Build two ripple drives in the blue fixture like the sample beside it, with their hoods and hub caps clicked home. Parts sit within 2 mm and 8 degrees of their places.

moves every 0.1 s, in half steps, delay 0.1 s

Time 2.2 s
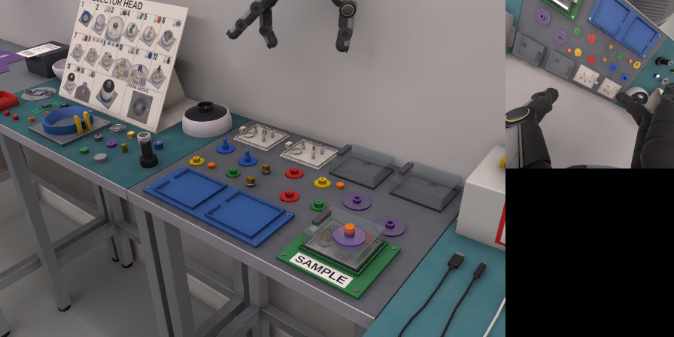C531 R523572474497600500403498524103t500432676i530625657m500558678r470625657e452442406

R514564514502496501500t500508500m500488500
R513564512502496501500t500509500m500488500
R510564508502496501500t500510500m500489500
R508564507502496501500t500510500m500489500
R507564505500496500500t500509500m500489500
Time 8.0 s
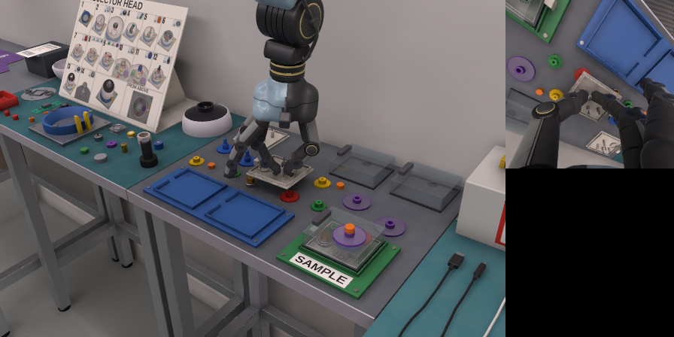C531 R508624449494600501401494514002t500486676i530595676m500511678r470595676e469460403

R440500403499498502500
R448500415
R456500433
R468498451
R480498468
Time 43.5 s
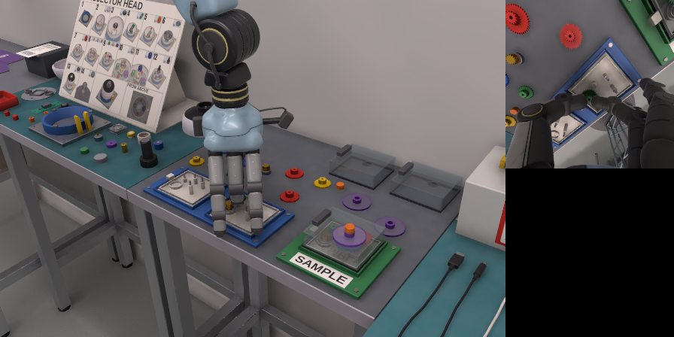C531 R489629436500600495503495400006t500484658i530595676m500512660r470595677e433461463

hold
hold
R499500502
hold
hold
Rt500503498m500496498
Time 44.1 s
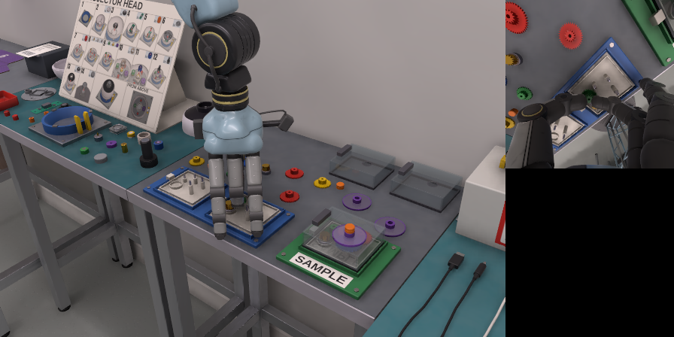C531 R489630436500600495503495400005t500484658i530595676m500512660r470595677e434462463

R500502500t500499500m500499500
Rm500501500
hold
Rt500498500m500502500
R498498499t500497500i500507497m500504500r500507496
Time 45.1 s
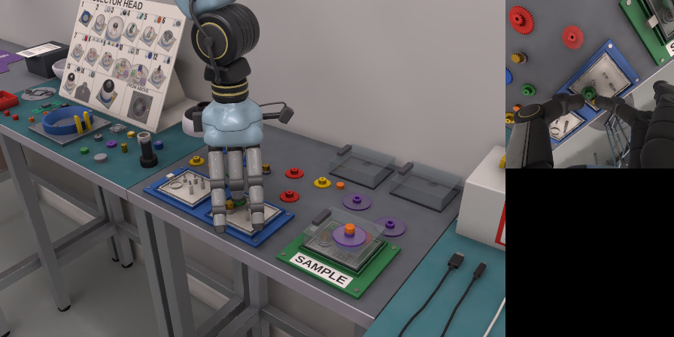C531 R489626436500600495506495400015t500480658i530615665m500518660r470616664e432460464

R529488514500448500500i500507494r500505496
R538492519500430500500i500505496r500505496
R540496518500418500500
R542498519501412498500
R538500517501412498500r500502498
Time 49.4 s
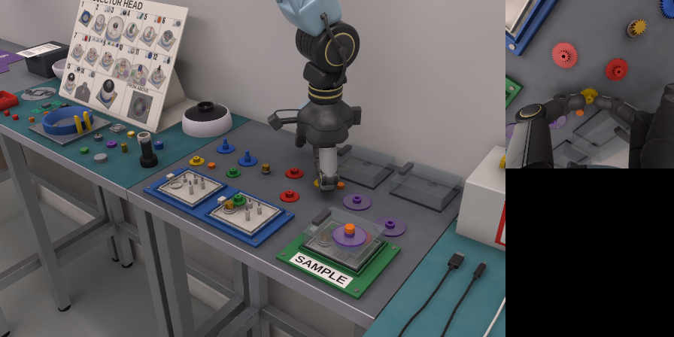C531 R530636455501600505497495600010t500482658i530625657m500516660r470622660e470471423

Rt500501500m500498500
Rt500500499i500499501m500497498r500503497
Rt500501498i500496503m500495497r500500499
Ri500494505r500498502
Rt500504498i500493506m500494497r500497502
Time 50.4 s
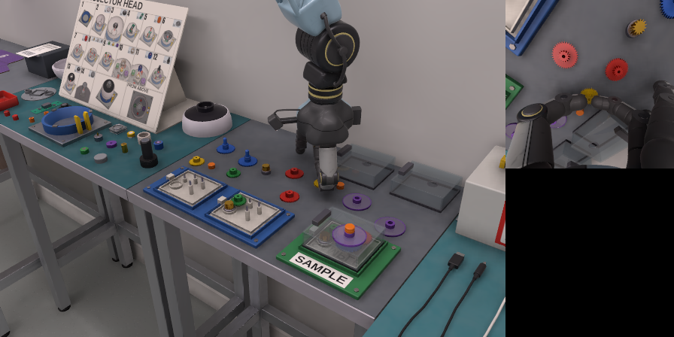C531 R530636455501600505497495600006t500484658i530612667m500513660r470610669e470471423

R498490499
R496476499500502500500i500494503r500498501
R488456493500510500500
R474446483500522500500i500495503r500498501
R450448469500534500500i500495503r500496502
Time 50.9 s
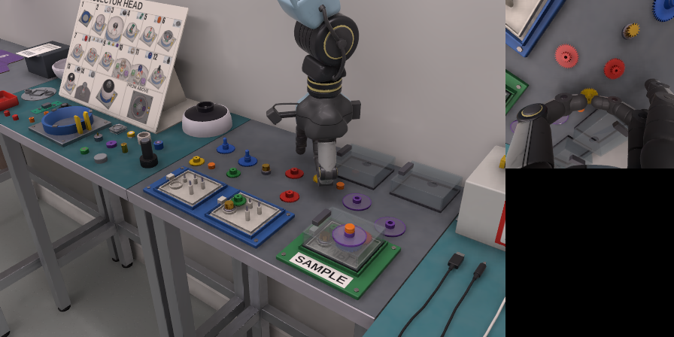C531 R529631455501600505500495600006t500484658i530602673m500513660r470608670e468467423

R427462456500544500500
R411480447499552502500i500498501r500495503
R407490446499554502500r500495502
R410498445499550502500
R415500449500544500500
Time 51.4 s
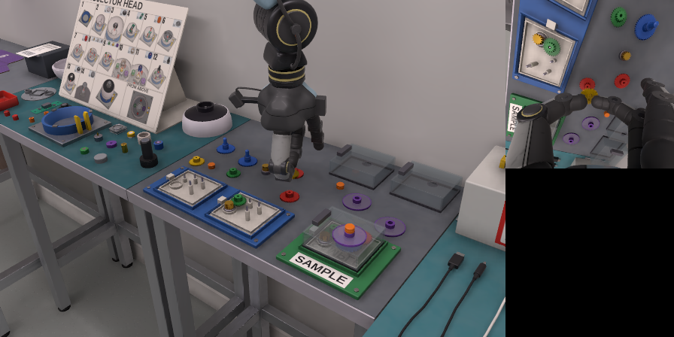C531 R513623445503600505533495594006t500484658i530597676m500513660r470603673e457452422

R429502457499534502500r500495502
R446504468499522502500
R469510481499512502500
R484512491
R496508499
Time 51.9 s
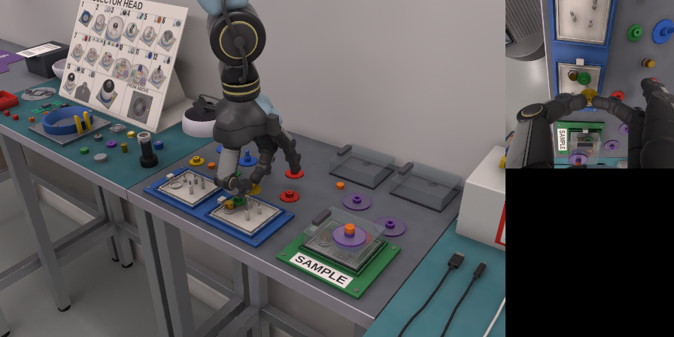C531 R495624434504600504561494579006t500484658i530597676m500513660r470595676e452447420

hold
hold
hold
R500508500
R500516500497502501500
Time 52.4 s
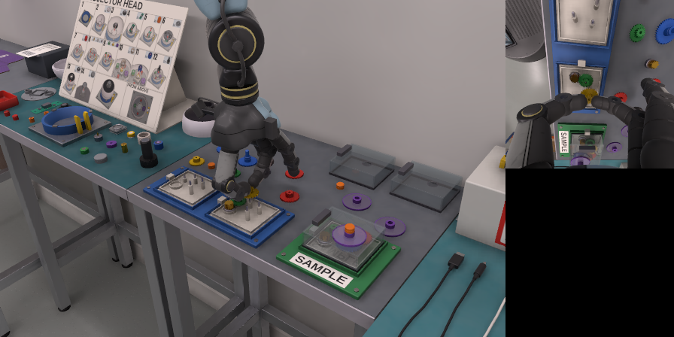C531 R494625434503600504561495579006t500484658i530597676m500513660r470595676e453447420

R500518500
R499514502
R500510500
R500510500
hold
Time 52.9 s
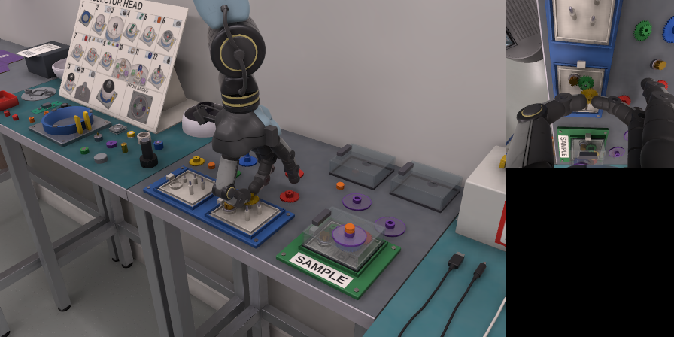C531 R494629434503600503562496578006t500484658i530597676m500513660r470595676e454450422

hold
hold
R500500500t500504498m500494497
R500502500t500501499m500498499
Rt500499500m500501500
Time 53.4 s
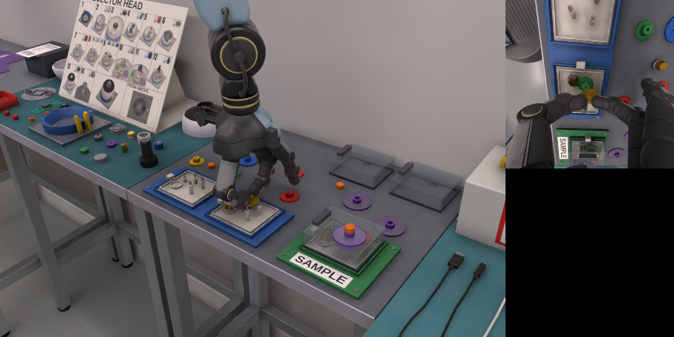C531 R494629434503600503562496578006t500484658i530597676m500513660r470595676e455451423

hold
Rt500498500m500502500
R500498500t500497500i500505497m500503500r500505497
R500488500t500496500i500515491m500505500r500516492
R500478500500498500500t500497500i500520487r500517491
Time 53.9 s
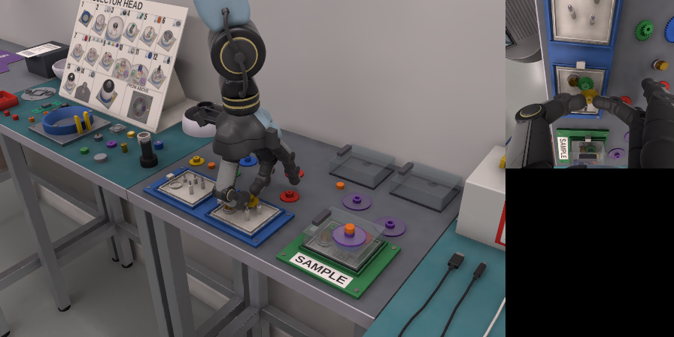C531 R494629434503600503562496578010t500482658i530600674m500515660r470597675e455451423

R505474504500494500500i500516489r500516490
R512480507500488500500i500513490r500514490
R523486513500474500500i500509493r500512491
R528492516500456500500
R535496520502436501500r500503497
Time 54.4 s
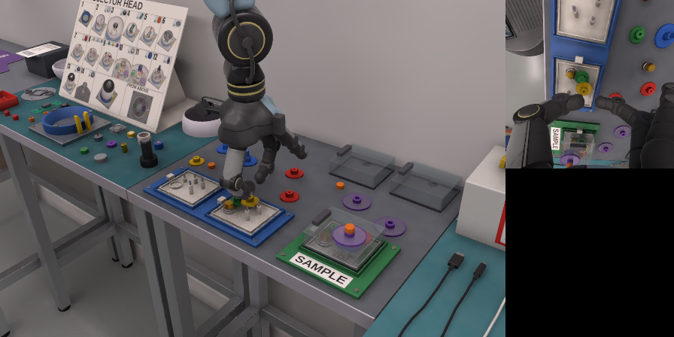C531 R497624436503600503551496586016t500479658i530623658m500518660r470622660e453448421

R541498523502424501500r500502498
R542500525502416501500e528518472
R541500527500416500500e529522475
R537502526500424500500e529524475
R537502521500438500500i500500499e527522476
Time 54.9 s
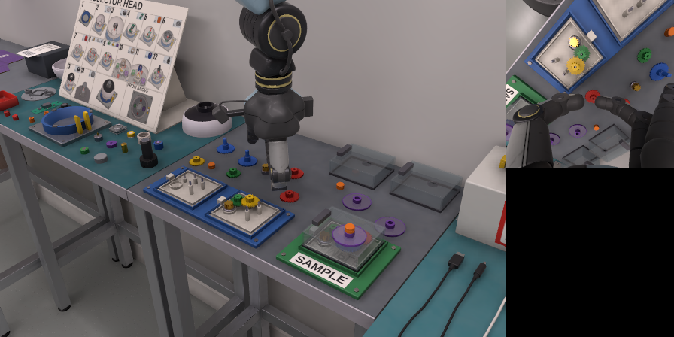C531 R507624442499600504484496599016t500479658i530624657m500518660r470624657e459452415

R528506516502456501500e522520483
R519510512502472501500i500501499e519520490
R509518506i500503497e513518499
R502522501500496500500i500503497e512518503
R500518500i500505496
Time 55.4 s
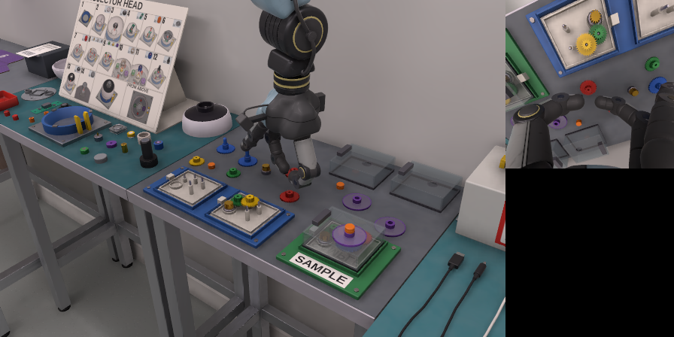C531 R513627445497600504456495590016t500479658i530621660m500518660r470624657e465457411

hold
hold
Ri500503497
hold
R498504499
R498512499501500498500i500503497
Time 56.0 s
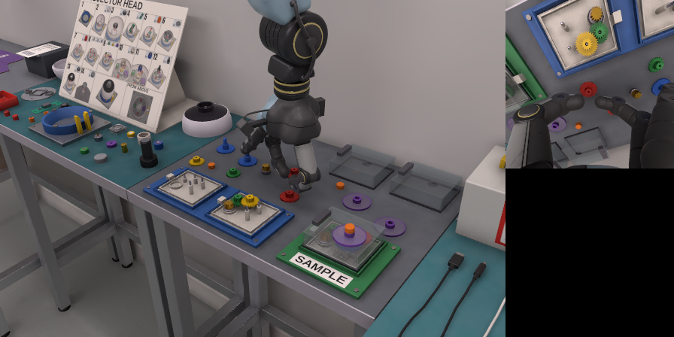C531 R513629445497600504456495590016t500479658i530623659m500518660r470624657e466459412

R500522500
R500530500
R500530500
R500522500
R500512500
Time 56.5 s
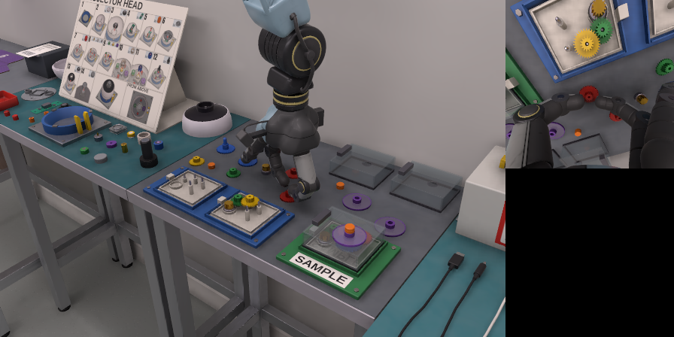C531 R512633445498600504456495590016t500479658i530622659m500518660r470624657e468463413

hold
hold
hold
Rt500502500i500503497m500498500
Rt500505500m500495500
Rm500495500
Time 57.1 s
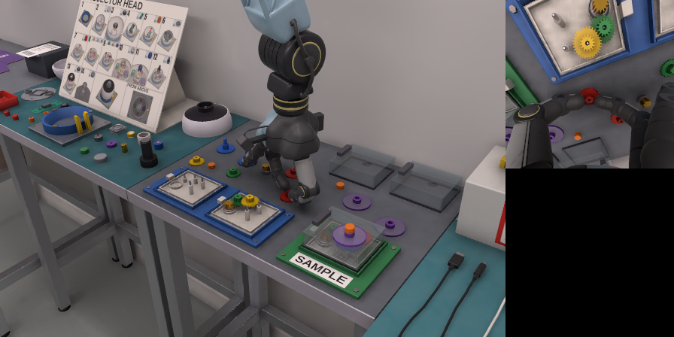C531 R513636445498600504456495590014t500480658i530622660m500518660r470624657e469464413

Rt500504500i500503497m500495500
Rt500504500m500495500
Rm500495500
Rt500500499i500503497m500497498r500499501
Rt500501498i500501499m500495496r500495504
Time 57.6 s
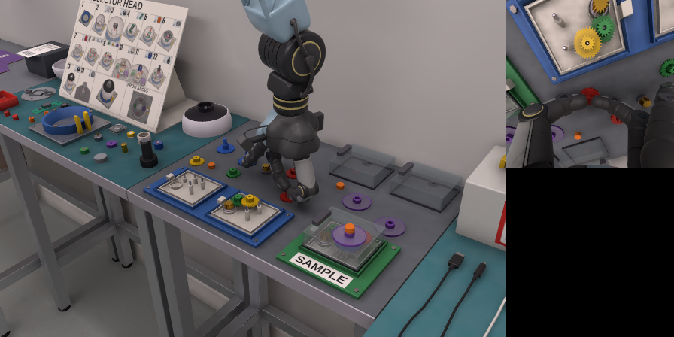C531 R513635445498600504456495590006t500484659i530621660m500513661r470624657e469464413

Ri500498501r500493506
Rt500504498i500497502m500494497r500492506
Rt500505498i500496503m500493497r500492506
Ri500498502r500492506
Rt500506497i500498501m500492496r500492505
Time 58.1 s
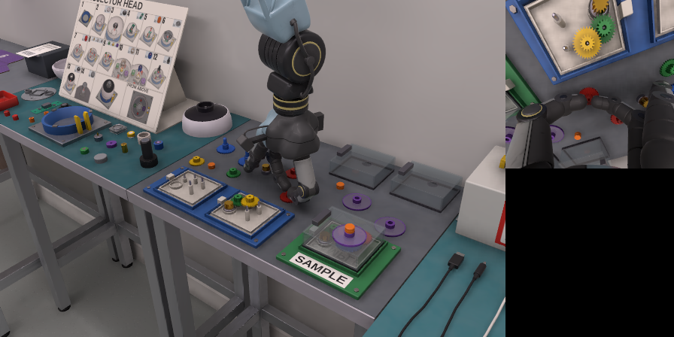C531 R513636445498600504456495590006t500483658i530612668m500512660r470614665e469464413

Ri500498501r500492505
R500494500i500497502r500492505
R500484500500502500500i500494504r500492505
R497468497500508500500i500494504r500492505
R492452493500518500500
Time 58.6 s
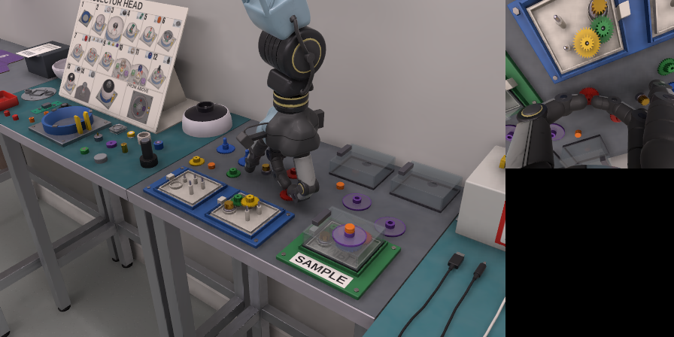C531 R513634445498600504457495590005t500484658i530607671m500512660r470602673e468463413

R483446483500532500500
R470448468500544500500
R458462455500550500500
R451480446500550500500
R452496448499544502500
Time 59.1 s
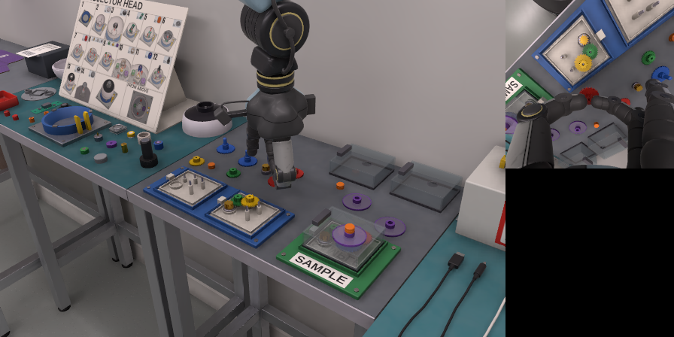C531 R506622438500600505489495599005t500484658i530604673m500512660r470598675e459451411

R462502455499532502500
R473506470500520500500
R483510483500510500500
R494510493
R498508499499500502500
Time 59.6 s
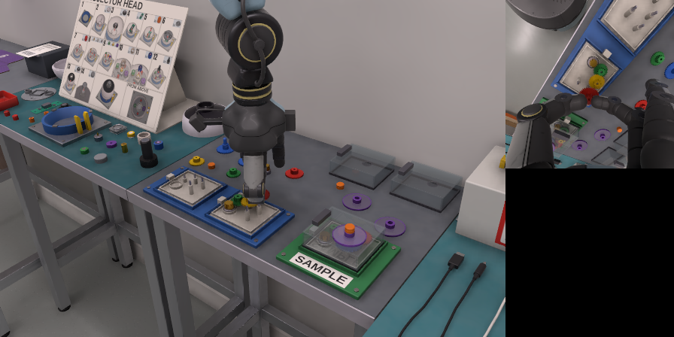C531 R498623430501600505511495599005t500484658i530604673m500512660r470598675e456447409

hold
hold
hold
R498506499
R498514499
R500516500
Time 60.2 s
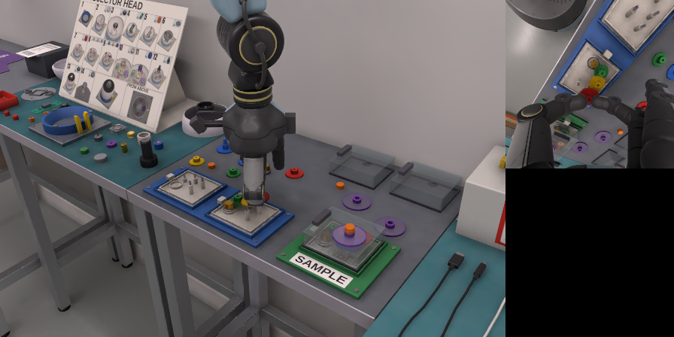C531 R498624430501600505510495599005t500484658i530604673m500512660r470598675e457448409

R502514501
R500510500
R500510500
hold
hold
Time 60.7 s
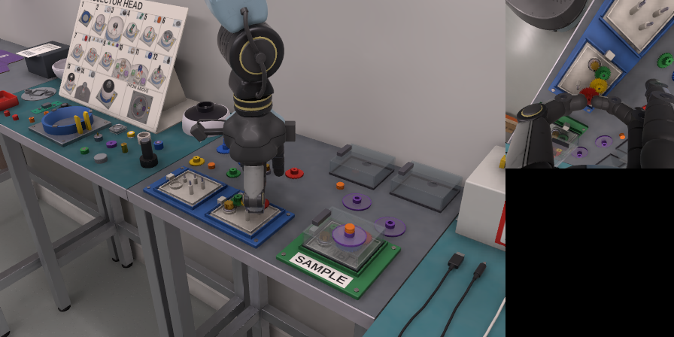C531 R498628430501600505510495599005t500484658i530604673m500512660r470598675e459451410

hold
R498500499t500504497m500494497
R500502500t500501499m500498499
R500502500t500499500m500501500
hold
Rt500498500m500502500
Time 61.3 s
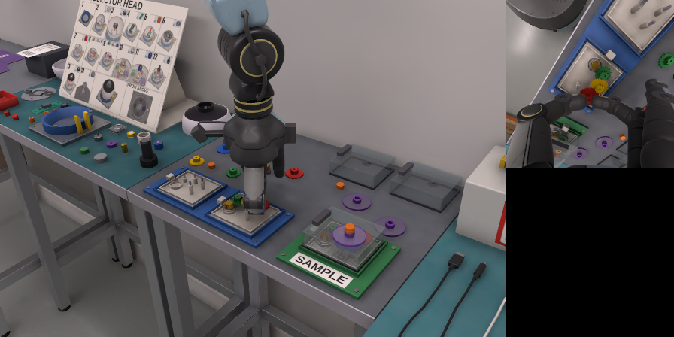C531 R498629430501600505510495599006t500483658i530604673m500512660r470598675e460451410

R500498500i500501499m500502500r500502499
R500488500t500496500i500511493m500505500r500514492
R499478502t500497500i500512492r500515491
R497474512t500498500i500511492r500513491
R497478529i500506495r500510493
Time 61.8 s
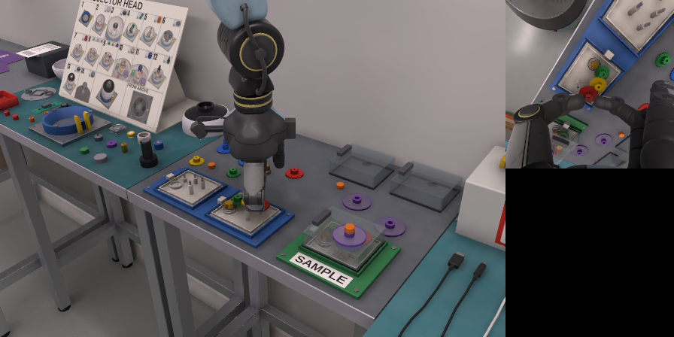C531 R498626430501600505510495599014t500480658i530612667m500517660r470609670e458450410

R494486558i500505496r500511491
R490492584i500506495r500510492
R487496609
R487500620i500505496
R486500626i500505496
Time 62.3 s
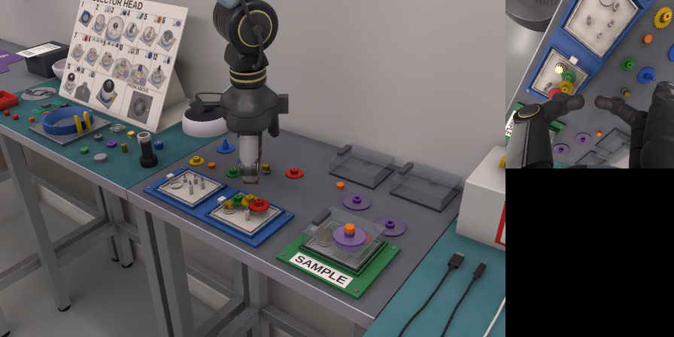C531 R496623449501600505511495599016t500479658i530617664m500518660r470624657e453448420

R487500624i500505496
R488500611i500505495
R489502592
R494506564i500504496
R495510539i500503497
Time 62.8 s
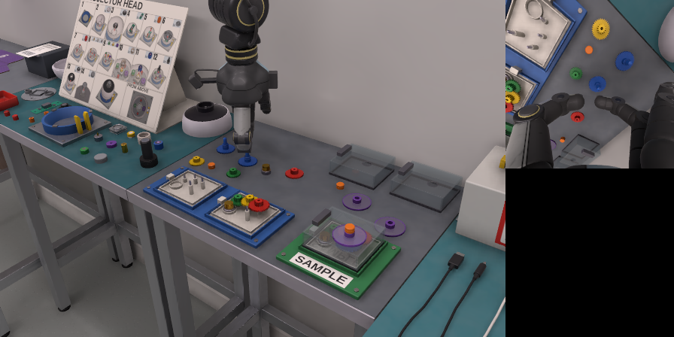C531 R493623474501600504510496599016t500479658i530621661m500518660r470625657e447453439

R498520516i500503497
R500524506
R500518500i500503497
Ri500503497
Ri500503497
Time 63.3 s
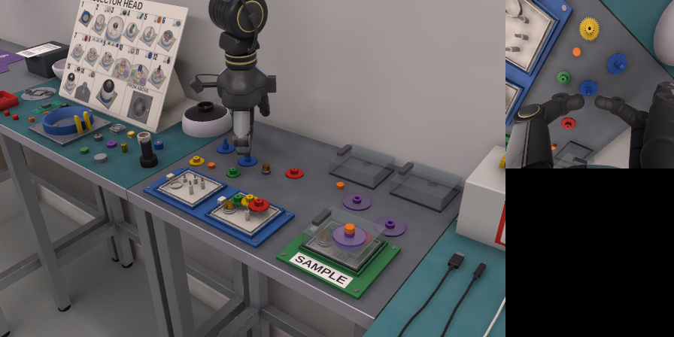C531 R493628480501600505510495599016t500479658i530618663m500518660r470625657e448457443

Ri500503497
Ri500504497
R500504500
R500512500
R500522500i500505496
R502530501i500505496
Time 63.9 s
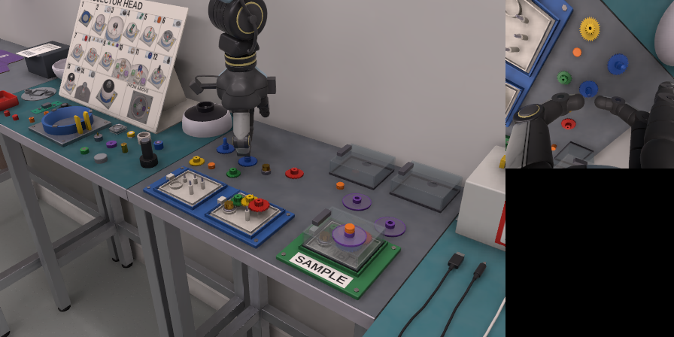C531 R493629480501600505510495599016t500479658i530620662m500518660r470625657e449457443

R501528503i500504496
R499522502
R498512499i500503497
Ri500503497
R501500498500502500500
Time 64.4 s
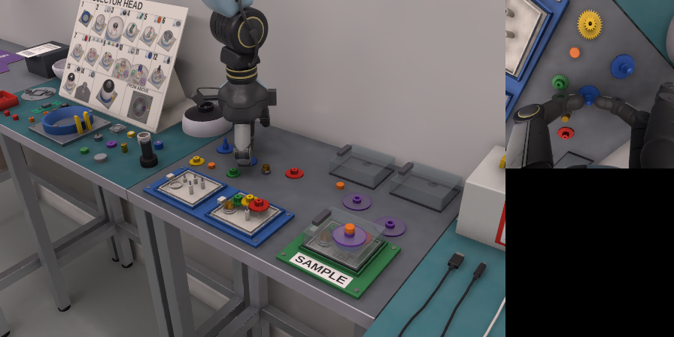C531 R493635480501600505510495599016t500479658i530621660m500518660r470625657e451462445

R500500500
hold
Rt500502500m500498500
Rt500505500m500495500
Rt500505500m500495500
Rt500505500m500495500
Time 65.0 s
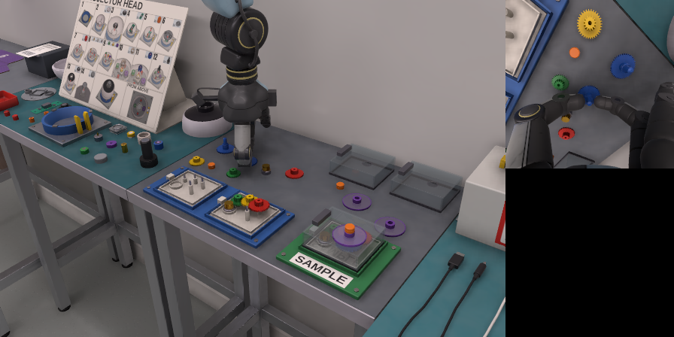C531 R493635480501600505511495599012t500481658i530621661m500516660r470625657e451462445

Rt500504500m500495500
Rt500499499m500498499
Rt500501498i500502498m500495497r500498501
Rt500503497i500498502m500493495r500494505
Rt500504497i500494505m500493496r500493506
